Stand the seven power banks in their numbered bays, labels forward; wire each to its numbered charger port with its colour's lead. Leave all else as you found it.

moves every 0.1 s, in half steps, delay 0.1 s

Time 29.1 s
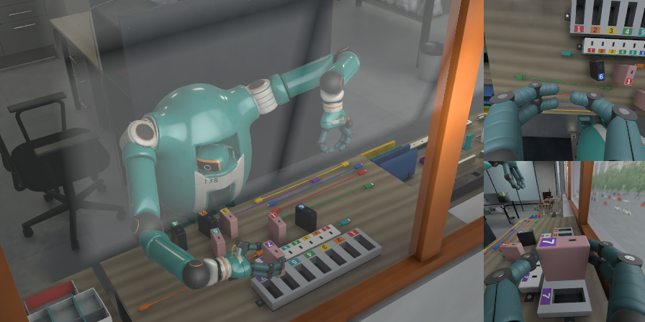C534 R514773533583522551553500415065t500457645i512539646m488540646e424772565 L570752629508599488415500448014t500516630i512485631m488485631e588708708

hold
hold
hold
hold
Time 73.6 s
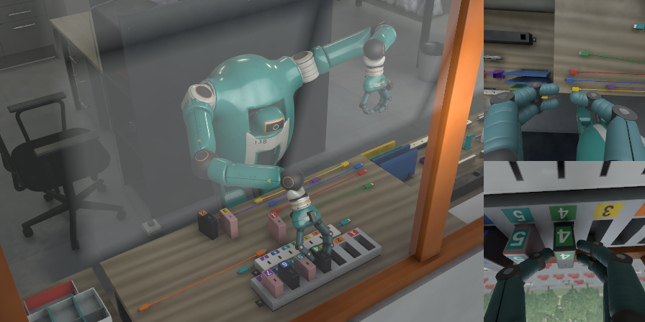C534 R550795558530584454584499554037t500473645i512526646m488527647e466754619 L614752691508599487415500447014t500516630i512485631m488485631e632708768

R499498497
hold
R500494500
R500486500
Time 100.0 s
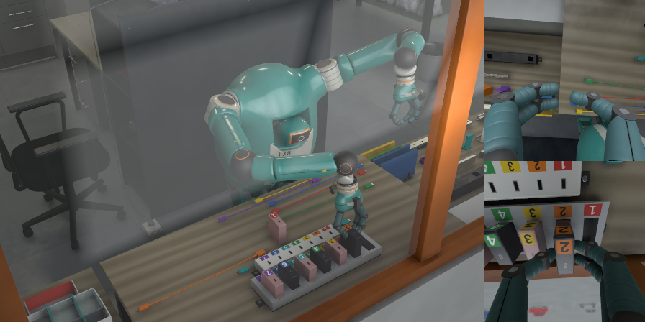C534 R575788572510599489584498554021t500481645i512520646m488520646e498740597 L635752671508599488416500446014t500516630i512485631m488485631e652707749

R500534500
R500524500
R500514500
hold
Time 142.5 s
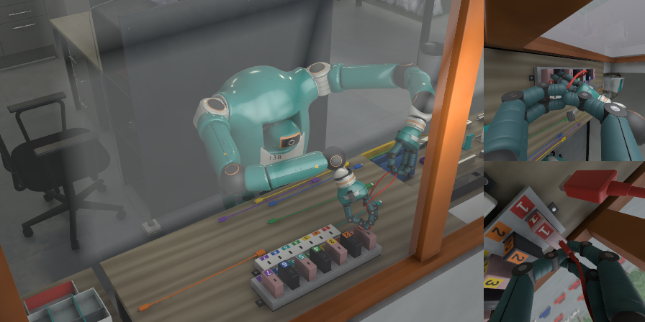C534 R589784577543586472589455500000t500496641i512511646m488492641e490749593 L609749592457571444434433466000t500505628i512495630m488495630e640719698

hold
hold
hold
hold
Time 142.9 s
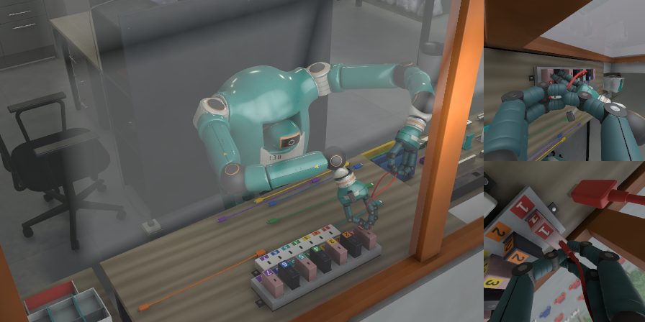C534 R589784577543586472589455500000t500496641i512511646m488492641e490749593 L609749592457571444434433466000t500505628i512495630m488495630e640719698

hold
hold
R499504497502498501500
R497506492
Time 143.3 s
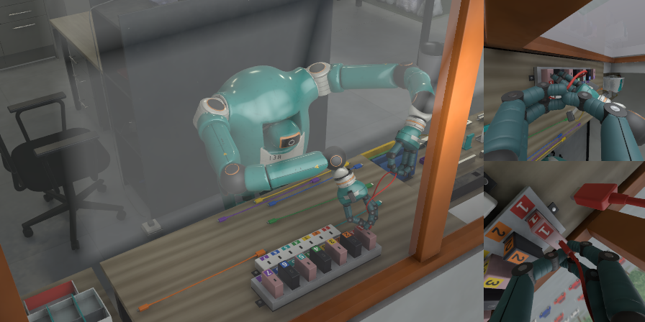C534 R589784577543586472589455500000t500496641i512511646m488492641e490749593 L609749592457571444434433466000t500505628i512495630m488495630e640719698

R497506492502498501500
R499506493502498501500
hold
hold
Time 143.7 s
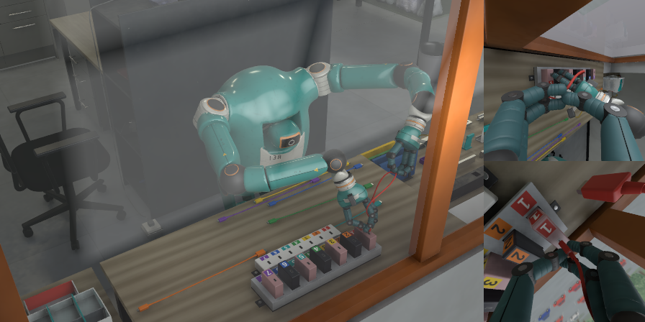C534 R588786575543586474590455500000t500496641i512511646m488492641e490750593 L609749592457571444434433466000t500505628i512495630m488495630e640719698

hold
hold
Lt500490493
hold
hold
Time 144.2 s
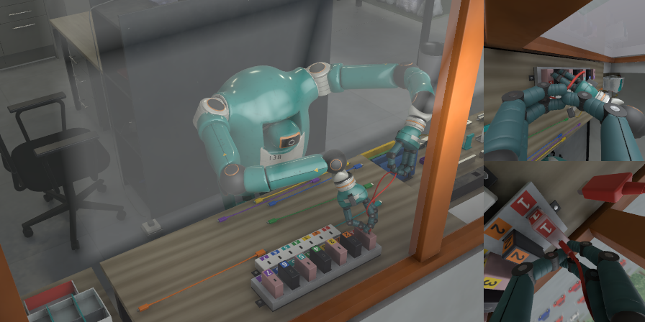C534 R588786575543586474590455500000t500496641i512511646m488492641e490750593 L609749592457571444434433466000t500505628i512495630m488495631e640719698

R498500499500498500500
R499502497
R501504498499498497500
R501506498
R498506499498498499500
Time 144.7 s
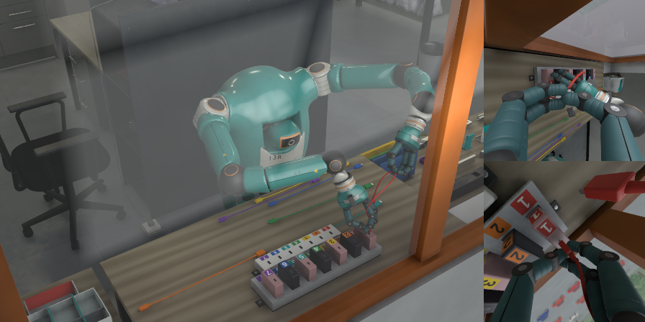C534 R588786575544586475589455502000t500496641i512511646m488492641e489750593 L609749592457571444434433466000t500504628i512495630m488495631e640719698

R500508500
R500510500
R500510500
hold
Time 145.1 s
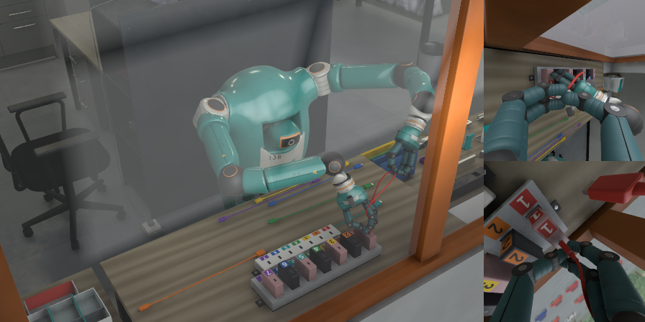C534 R588787575545585474589454503000t500497641i512512646m488493641e489751593 L608749592457571444434433466000t500504628i512495630m488495631e640719698

hold
hold
R501512498502500501500
R499516497503500499500
R499524497504500497500
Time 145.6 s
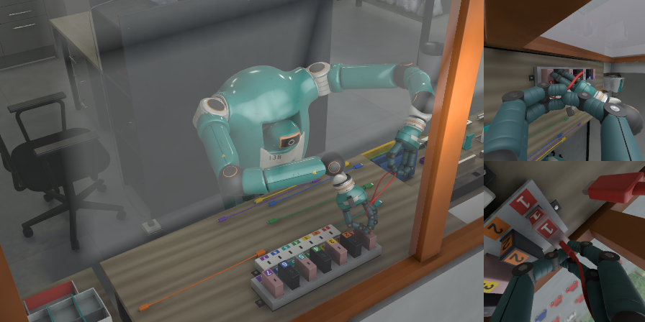C534 R588787575545585474589454503000t500497641i512512646m488492641e488751593 L608749592457571444434433466000t500504628i512496630m488495631e640719698

R499528497504500497500
R499528497503500499500
R501524498503500499500 L501500498
hold
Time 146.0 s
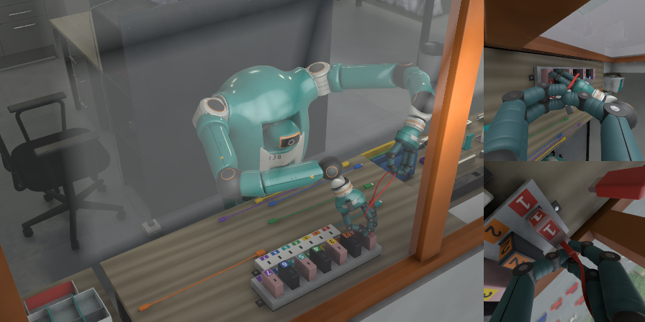C534 R588789574548584476587451502000t500499639i512513646m488491640e487753593 L608749592457571444434433466000t500504628i512496630m488495631e640719698

Rt500525482m500484489
hold
hold
hold
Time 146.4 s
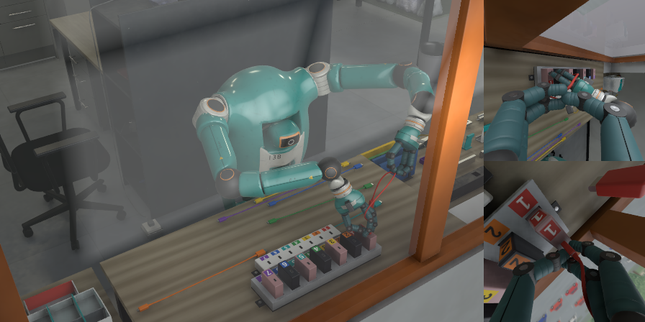C534 R588789574549584477587450502000t500500639i512514646m488491640e486754593 L608749592457571444434433466000t500504628i512496630m488495631e640719698

R502520501500500504500
R502518501
R502514501499500506500
R502510501
R504506502t500523483
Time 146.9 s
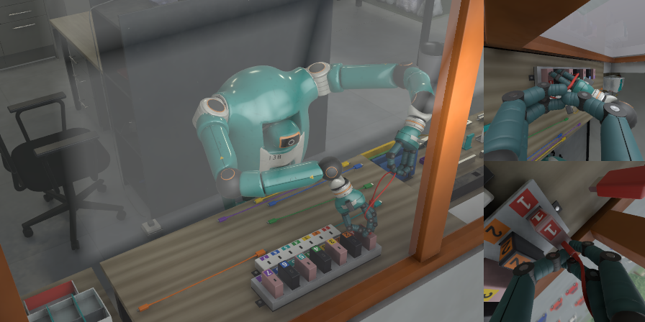C534 R588789574547585476588452502000t500500639i512514646m488491640e487753593 L608749592457571444434433466000t500504628i512496630m488495631e640719698

R502502501498502504500t500514491i500476489m500495496
R502500501t500494502i500494497m500515504
R502500501t500479506i500506500m500525506
R500500500t500477506i500509500m500529506
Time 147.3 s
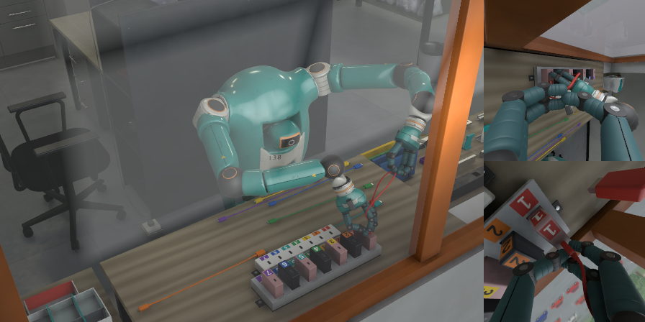C534 R588789574545586475589454502000t500498640i512514646m488493640e488752593 L608749592457571444434433466000t500504628i512496630m488495631e640719698

R499496502t500479506i500509501m500532507
R499494502m500520504
R498492504t500492502i500502500m500506501 L500504500502500501500
R499480506t500498500i500499500m500499500
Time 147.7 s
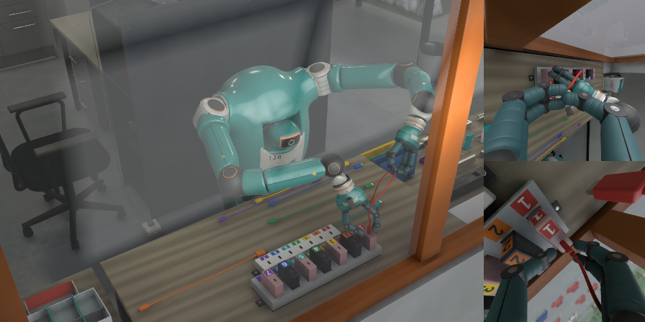C534 R588788575545586475589454502028t500478645i512523647m488523647e488752593 L608749592457571444434433466000t500504628i512496630m488495631e640719698

R495474515i500499500
R489472526500498500500t500497500i500503500m500503500 L500502500502498501500
R483470530500494500500 L496502500504494504500
R476472530499490502500t500496500i500504500m500504500 L491500500509492509500
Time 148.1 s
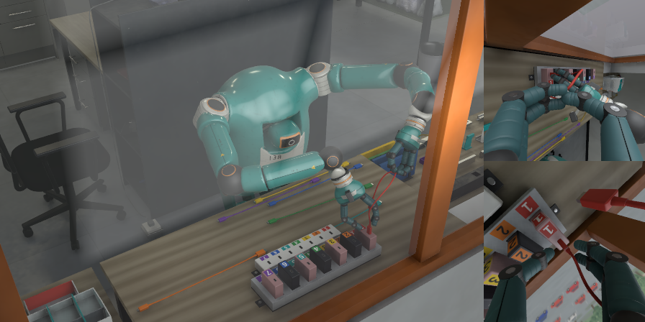C534 R587782578546585475589454503030t500476645i512523647m488523647e487750592 L608749592457571444435433465000t500504628i512496630m488495631e640719698

R470474530496486503500t500494500i500507500m500506500 L487500500514486516500
R467476526496480504500 L481502502518478522500
R463478515495472506500i500504500 L476502504526472529500
R462480508493468505500 L471500504530466535500
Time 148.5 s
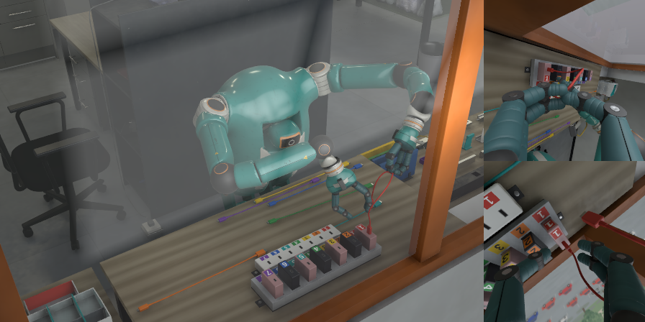C534 R581776585547586478588455513043t500470646i512529647m488529647e482747591 L605749592455571446447430452000t500504628i512496630m488495631e639718697

R462482501493466505500 L468500502532464538500
R461484498492464507500 L465502503536462540500i500509495e493486492
R460482496490462506500e460482496 L467500504536462540500
R462482497491462504500e461482498 L467500504534462539500t500489493
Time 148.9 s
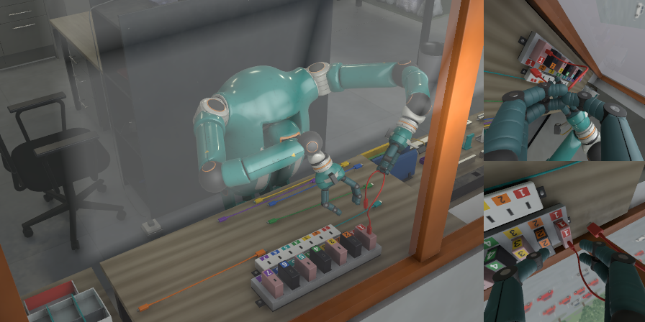C534 R572772585548587485584461538045t500468646i512531647m488531647e473744589 L598749593448570451484436425000t500504628i512496629m488495631e637716695

R462480497493464505500 L464500505536462540500
R461486498492464507500 L464502505536462540500t500489492m500510493
R462484497492464507500 L467500504536462540500i500506497m500509494
R462482497492464507500 L469500505535460542500t500493495m500509495
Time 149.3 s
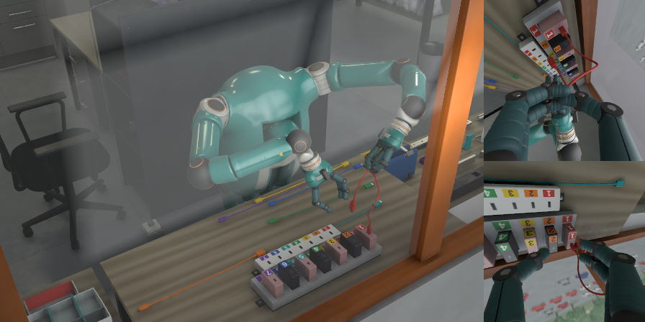C534 R563768585547588493571467563045t500468646i512531647m488531647e465741589 L590749594442566453525459412000t500500626i512500628m488498629e637714695

R464484496490466506500 L467502504534462539500
R468486497493470505500 L467502504534462539500t500493496
R472490497496474504500 L469500505532464538500i500507497
R479492498496480504500 L473500505530468535500
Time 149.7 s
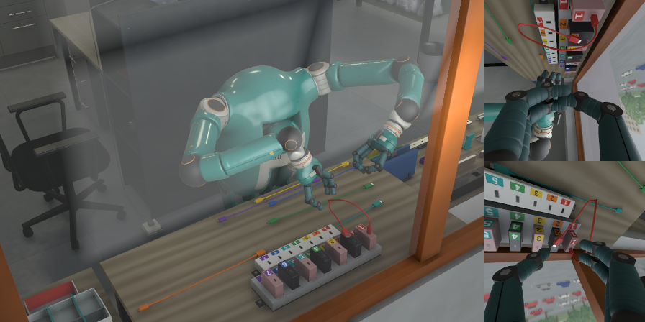C534 R554764584544590500551475582045t500468646i512531647m488531647e459738590 L582748595436559451561500421000t500500626i512500628m488500629e637712696

R487494500496486503500 L476500504524474528500t500505504i500496503m500496502
R494496499497492501500 L483502503519480521500t500505503
L488500501513486513500m500497501
L493500501507492508500t500504501i500497501m500498500
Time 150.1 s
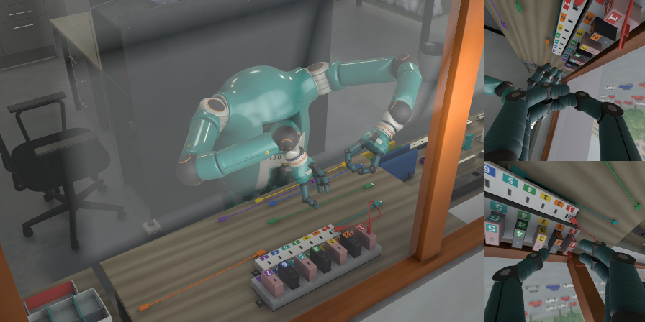C534 R552763584543590502544478587045t500468646i512531647m488531647e458738590 L578748596434555449571524434000t500502628i512498629m488498631e637711697

R500500500 L497500501503496504500
hold
L500500500500500500500
hold
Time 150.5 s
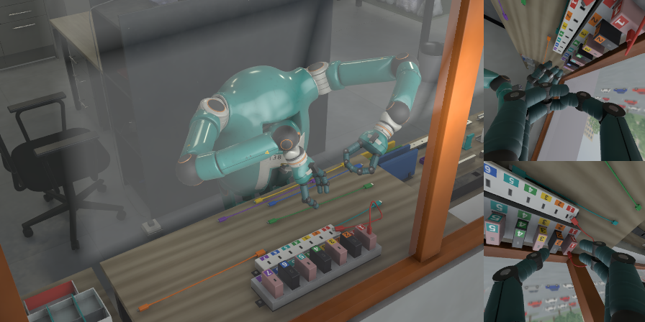C534 R552763584542591502544478587045t500468646i512531647m488531647e458738590 L577748596434554448573529438000t500503627i512498629m488498630e637711697

Lm500497500
Li500497501
Lt500504501
hold
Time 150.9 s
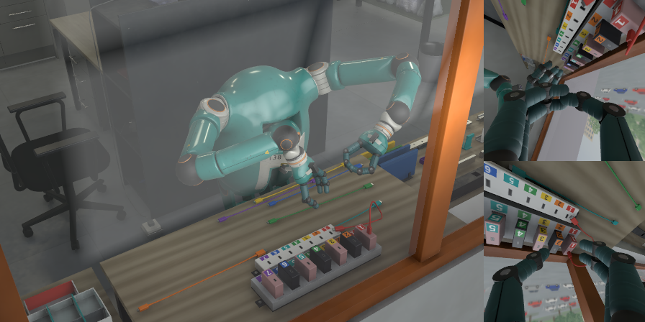C534 R552763584542591502544478587045t500468646i512531647m488531647e458738590 L577748596434554448573529438000t500503627i512498629m488497630e637711697

Lt500503501
L502500501498502499500t500504501i500495501m500497500
L504502504494504495500t500511502i500489502m500490501
L512504508488510488500t500518503i500482501m500483501
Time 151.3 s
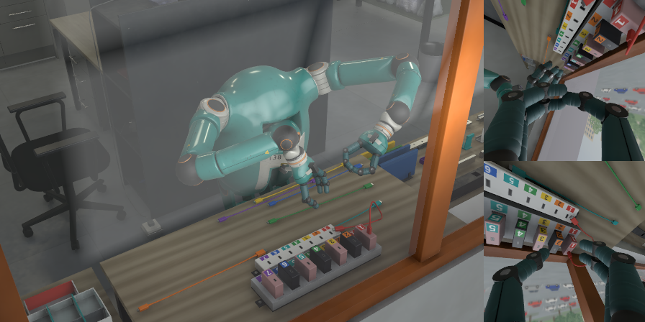C534 R552763584542591502544478587045t500468646i512531647m488531647e458738590 L577748596434554448573528437000t500506628i512495630m488495630e637711697

L518506513481516479500t500517501i500483501m500483501
L526508520473522473500i500489500m500489500
L532510525468528466500t500504500
L536512527463532462500t500501500
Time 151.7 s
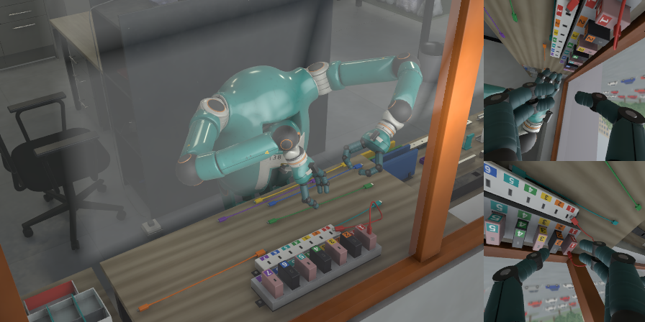C534 R552763584542591502544478587045t500468646i512531647m488531647e458738590 L581750599436556448567508426030t500524630i512477631m488478631e639712701

L539512529461534458500
L539512530461534458500t500499500i500501500e516508539
L539512529458534459500m500501500e516510539
L538514528460534460500
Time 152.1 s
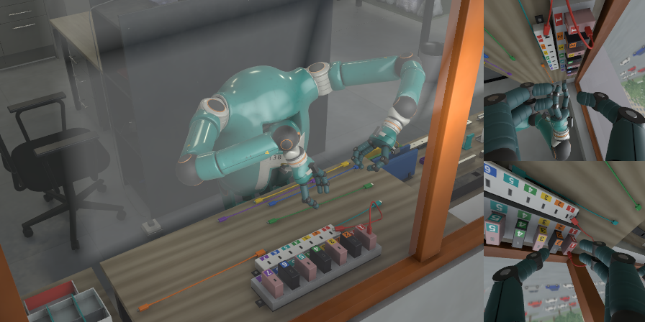C534 R552763584542591502544478587045t500468646i512531647m488531647e458738590 L589752605441560446543467416032t500525630i512476631m488476631e643715708

L537514529461534458500
L538510528459534457500
L538514528461534458500
L537514529461534458500
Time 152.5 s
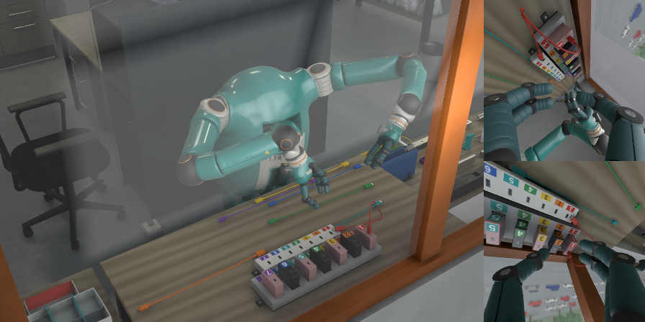C534 R552763584543590502544478587045t500468646i512531647m488531647e458738590 L599755612446561441500431428030t500525630i512477631m488477631e647720720

L538512528460534460500
L534514526460534460500
L528518520460532460500
L520520514461532458500
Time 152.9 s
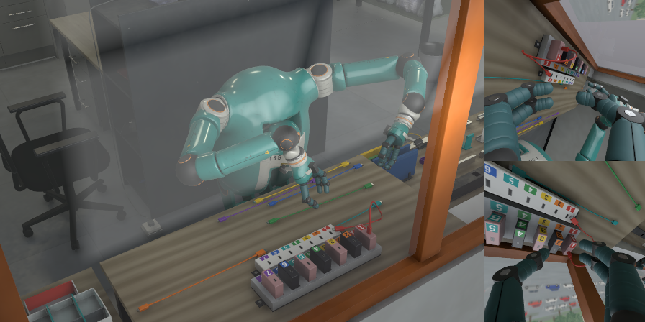C534 R552763584542591502544478587045t500468646i512531647m488531647e458738590 L606758617449559437466419452030t500525630i512477631m488477631e648724727

L514524507462530459500
L508526502461530461500e503520517
L504528497461530461500
L500530496461528461500
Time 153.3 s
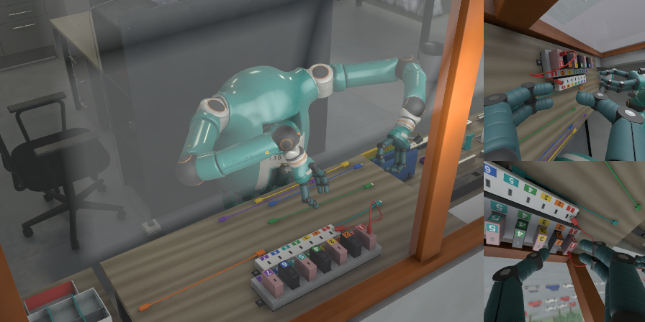C534 R552763584542591502544478587045t500468646i512531647m488531647e458738590 L609763619452555432434426487030t500525630i512477631m488477631e649729732

L496530494461528461500
L498528495460528460500
L498530495461528461500
L500530496461528461500
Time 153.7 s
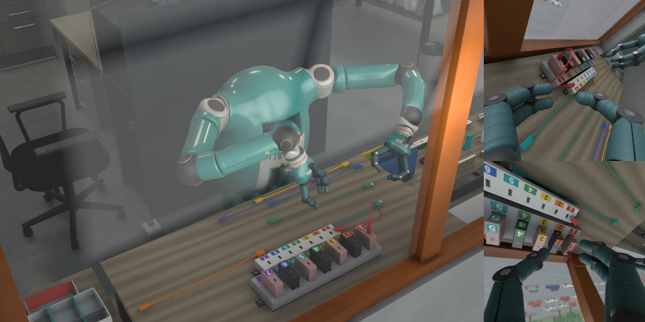C534 R552763584542591502544478587045t500468646i512531647m488531647e458738590 L609769618452548427416451523030t500525630i512477631m488477631e650736734

L500528496461528461500
L500530496462528463500
L498532495464526464500
L498534495469522469500
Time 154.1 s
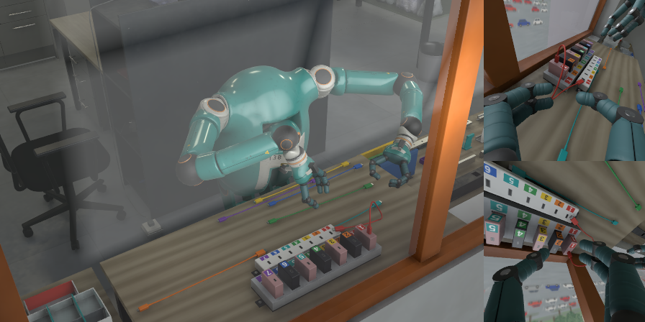C534 R552763584542591502544478587045t500468646i512531647m488531647e458738590 L608775617449541425415487551030t500525630i512477631m488477631e650748734

L500536496477518475500e492544498
L501536498484512483500e492534498
L501532498489506490500e494528499
L498526499
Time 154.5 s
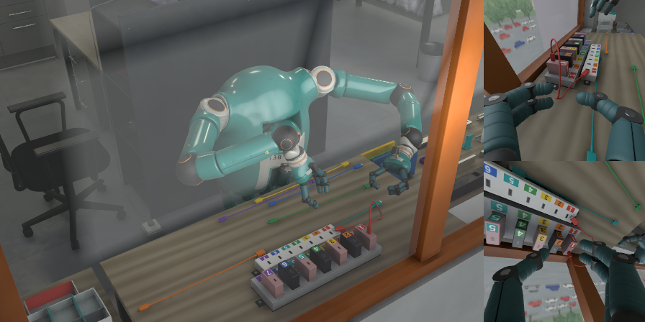C534 R552763584542591502544478587045t500468646i512531647m488531647e458738590 L608783616446537424422513562030t500525630i512477631m488477631e648758734

L500518500
L500506500
L500504500
hold
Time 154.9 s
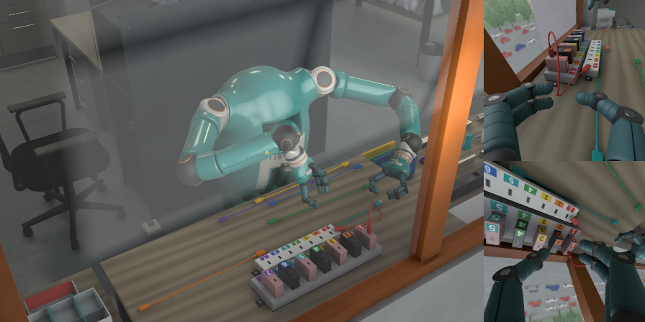C534 R552763584542591502544478587045t500468646i512531647m488531647e458738590 L608787616446537424423516562030t500525630i512477631m488477631e647761734

hold
hold
L498504495501500498500
L497508487504500496500t500497499i500503499m500503499
L495514475508498493500t500498500i500502500m500502500
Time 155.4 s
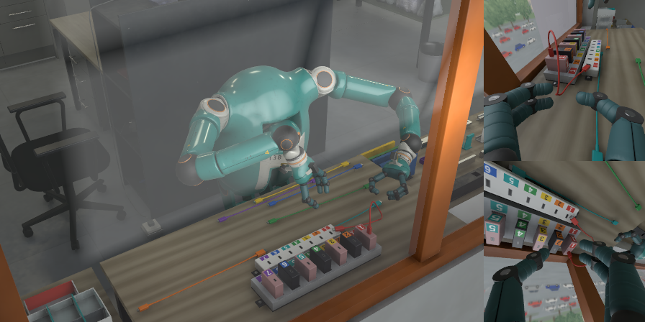C534 R552763584542591502544478587045t500468646i512531647m488531647e458738590 L608788616446537424423516562030t500525630i512477631m488477631e647761734

L495518466509498491500t500496498i500504498m500503498
L491522464508498493500t500499500i500501500m500501500
L489520468508498493500t500498499i500503499m500503499
L488516474t500499501i500502501m500502501
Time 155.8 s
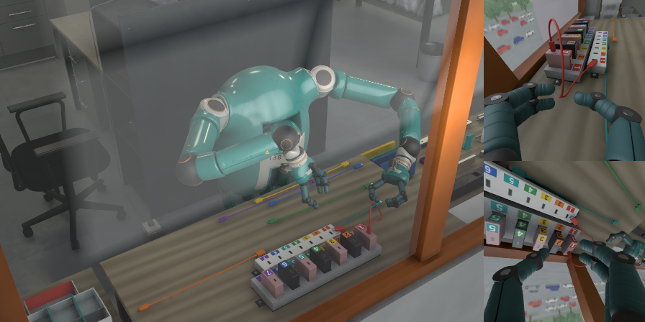C534 R552763584542591502544478587045t500468646i512531647m488531647e458738590 L606793608450545426424516562024t500521629i512480630m488480630e647758723

L488512479503498499500t500498499i500502499m500502499
L491512487t500493497i500506498m500506498
L494504490t500499500i500501500m500501500
Lt500496498i500504499m500504499
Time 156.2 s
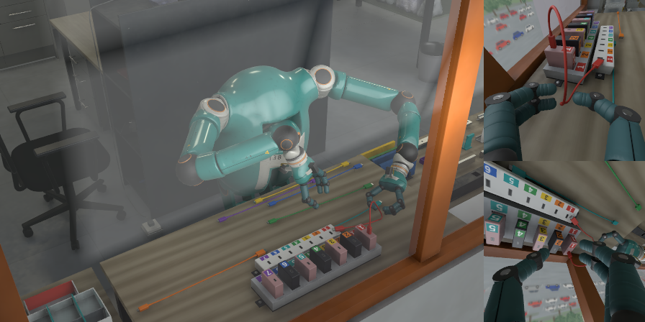C534 R552763584542591502544478587045t500468646i512531647m488531647e458738590 L604795604451547427423516562019t500519628i512482629m488483629e646759720

L500502500t500502502i500498502m500498502
Lt500498501i500503501m500502501
Lt500497502i500503501m500503501
Lt500496501i500505500
